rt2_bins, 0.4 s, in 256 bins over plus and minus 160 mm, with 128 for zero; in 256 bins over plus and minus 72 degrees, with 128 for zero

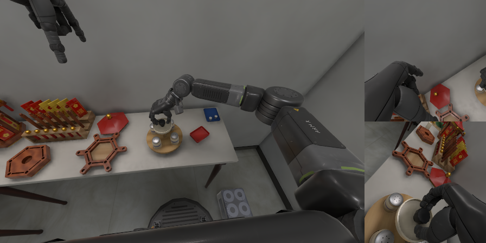R 474 49 169, 1 0 -100, 11 99 0, 36, tips 15 21 124, 24 72 125, 7 73 126, -10 42 57, -22 41 52. L 439 222 524, 0 0 -100, -100 0 0, 72, tips 15 12 123, 15 -105 124, 6 -43 74, -10 -40 66, -21 -39 60. Base. Head -6 50. Camera 74 -7 654, 63 -6 -78, -10 -99 0

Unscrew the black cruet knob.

0 128 128 128 128 128 68 156 128 129 128 128 128 128 128 127 127 128 126 134 128 128 133 128 128 128 128 128 128 64 128 128 128 128 128 128 128 128 128 128 128 128 128 128 128 128 128 128 128 128
